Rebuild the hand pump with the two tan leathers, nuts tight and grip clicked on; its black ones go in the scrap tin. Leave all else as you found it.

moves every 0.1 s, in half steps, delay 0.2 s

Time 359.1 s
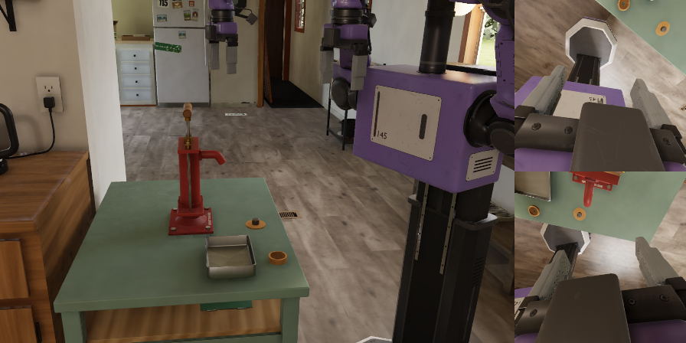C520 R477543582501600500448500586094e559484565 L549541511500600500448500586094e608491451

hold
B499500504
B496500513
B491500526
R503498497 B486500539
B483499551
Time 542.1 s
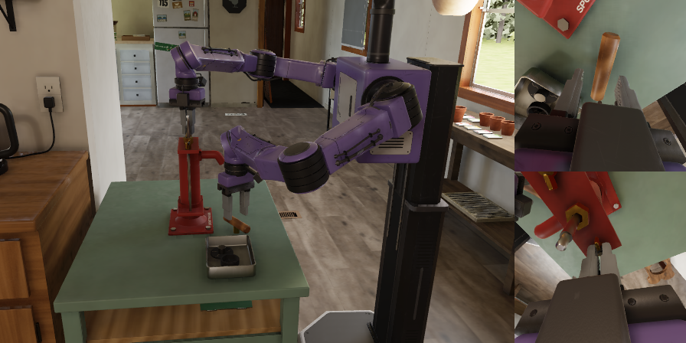C520 R451588582500600500402500520008e505544646 L488641552499600499578501562046e527578478

hold
hold
R500500500500498500519
hold
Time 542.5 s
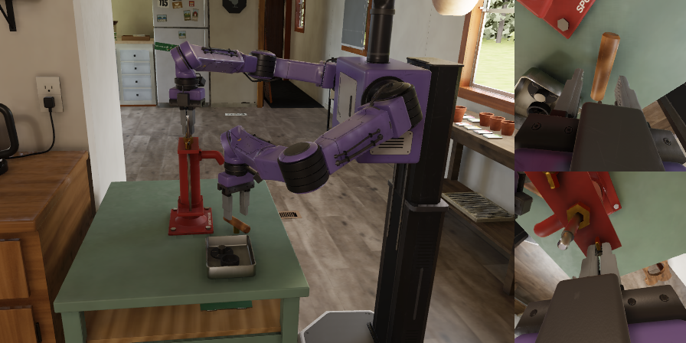C520 R451588582500600500401500516007e505544646 L488641552499600499578501562046e527578478

hold
hold
R502486501
R503460503
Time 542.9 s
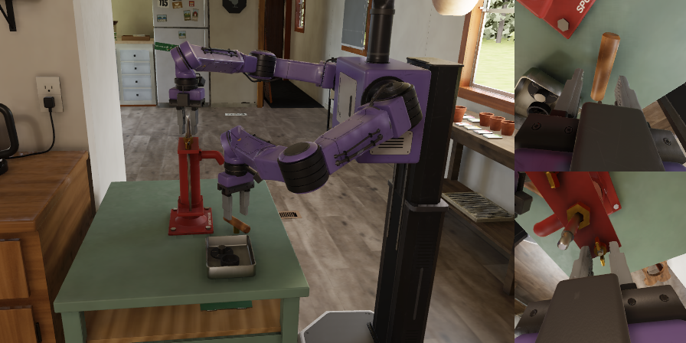C520 R451588582500600500401500515026e505545646 L488641552499600499578501562046e527578478

R509434518
R519418544
R532416574
R544426601e530466599
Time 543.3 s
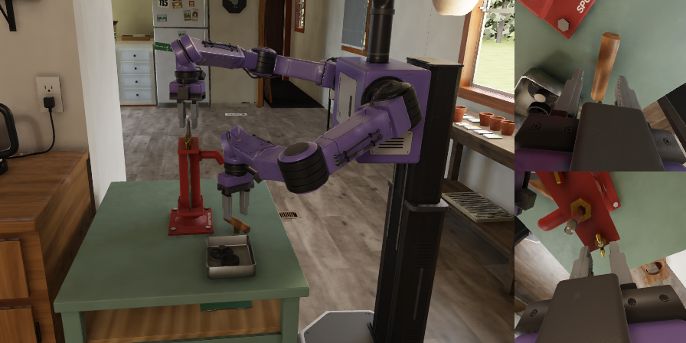C520 R452582583500600500401500515026e506542646 L488641552499600499578501562046e527578478

R552440619
R557450629
R559456632
R561460633e565490613
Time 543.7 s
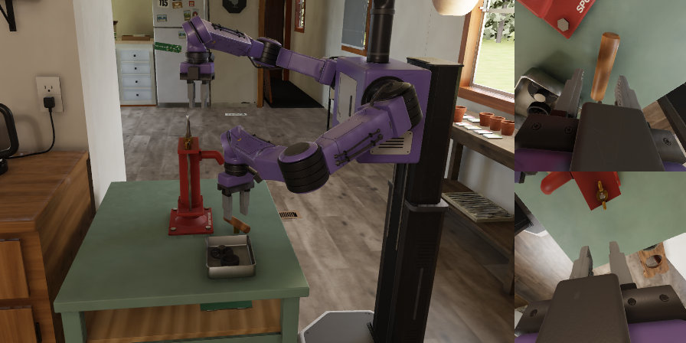C520 R458571599499600499401499515026e510535660 L488641552499600499578501562046e527578478

R557466623e564496598
R547472603
R536480575
R521490543
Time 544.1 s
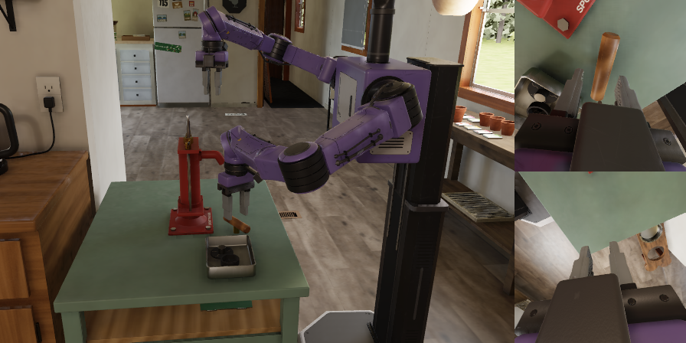C520 R467564619499600499401499515026e519533678 L488641552499600499578501562046e527578478

R510496520
hold
hold
hold
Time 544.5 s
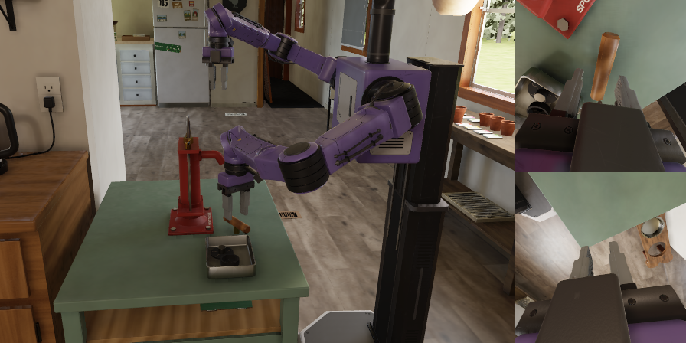C520 R470562626500600499401500515026e525533685 L488641552499600499578501562046e527578478

L503512505501502498500
L504526508
L504540508503502499500
L503548505
L502548501e508526507
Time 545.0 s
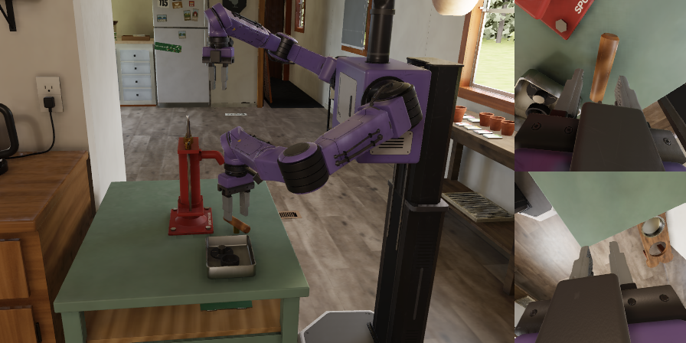C520 R471563627500600500401500515026e525533685 L488643553500600499579500562046e527579479

L502544501e508524507
L500530500e506518506
hold
hold
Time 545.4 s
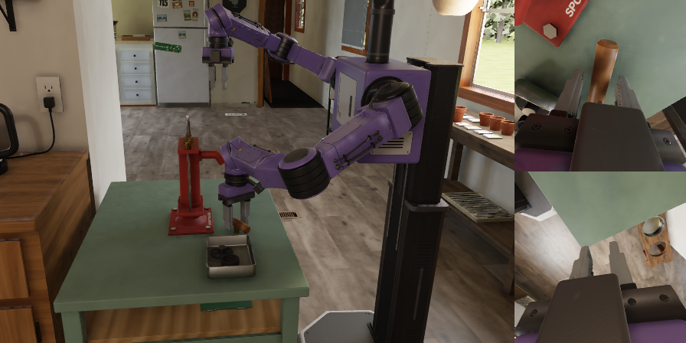C520 R470563627500600500401500515026e525533685 L488650553500600500579500561046e528582480

hold
hold
L500500500500500500460
L500500500500500500460
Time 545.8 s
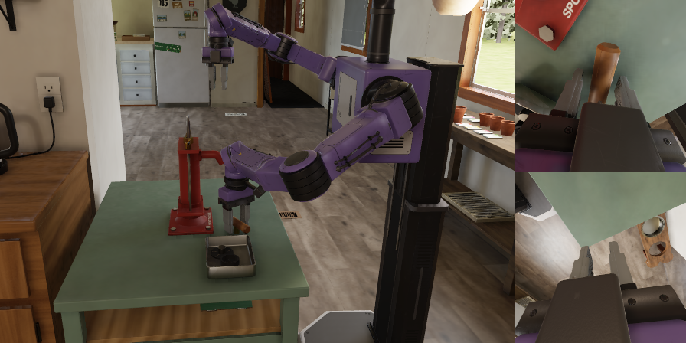C520 R470563627500600500401500515026e525533686 L488652553500600500579500561046e528584480

L500500500500500500460
L500500500500500500490
L500492500500500500490
L500478500500500500490
L500464500
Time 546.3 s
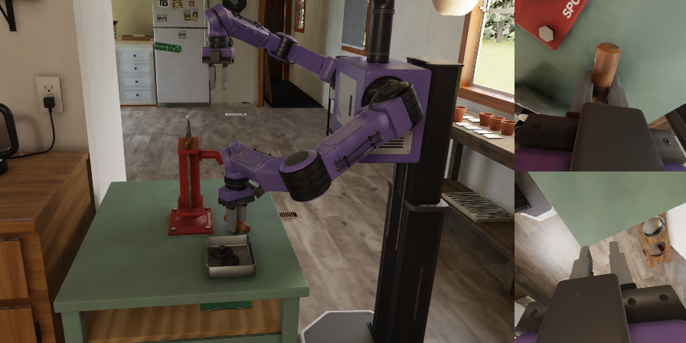C520 R470563627500600500401500515026e525533686 L488652553500600500579500561023e528584480

L500456500
L501460498
hold
hold
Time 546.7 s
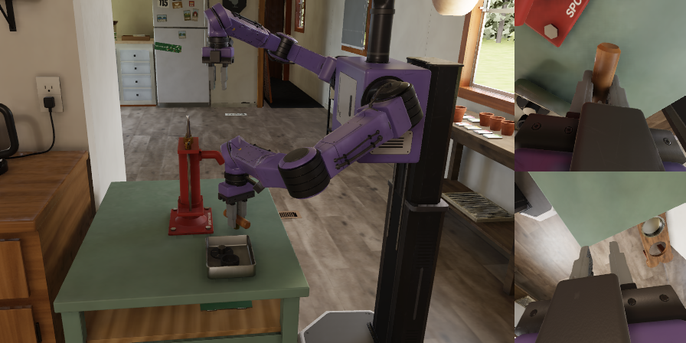C520 R470563627500600500401500515026e525533686 L488648553500600500579500561023e527581479

L500496500
hold
hold
L496472494500504500500e499494496
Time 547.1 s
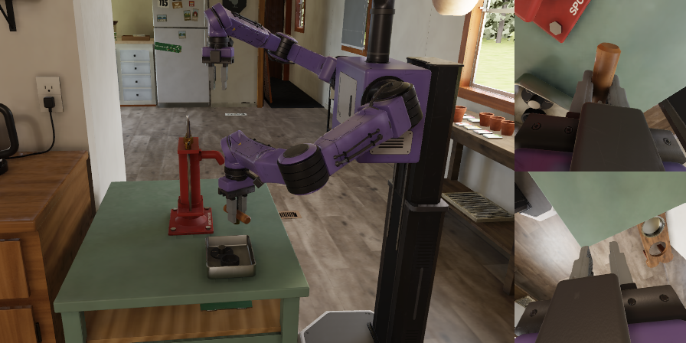C520 R470563627500600500401500515026e525533686 L488645553500600500579500561023e527579479

L489444488500510500500e498480489
L484406480500514500500e496460482
L479382474500518500500e492442480
L475366473498522499500e492434480
L474358476498522499500e487428489
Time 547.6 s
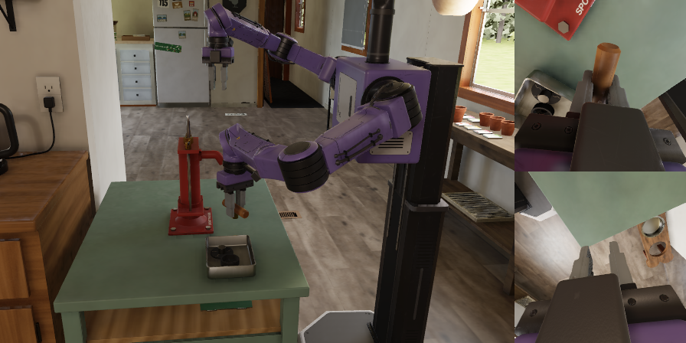C520 R470563627500600500401500515026e525533685 L487638552500600501581500558023e527577477

L472356484498524499500e484424499
L467354491500524500500e484426503
L465356505500524500500e479426518
L460358518500522500500e472424533
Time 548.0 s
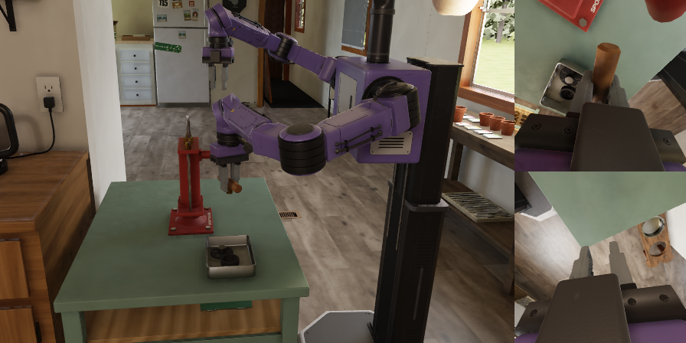C520 R470563627500600500401500515026e525533685 L483616548500600500588500548023e525566475

L457362534500522500500e467420554
L453366545500522500500e467420565
L450370555500522500500e470424576
L447376558499522502500e472424588
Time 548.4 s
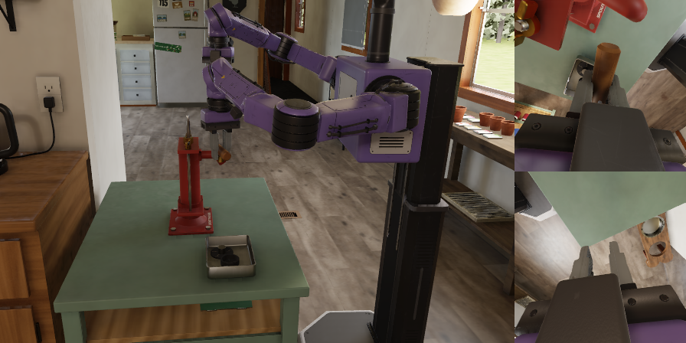C520 R471563627500600500401500515026e525533686 L477594549500600500593500537023e521554479

L439382562499522502500e477432600
L430392563499522502500e480438614
L424420561501520503500e483458619
L426454555501516503500e486478616
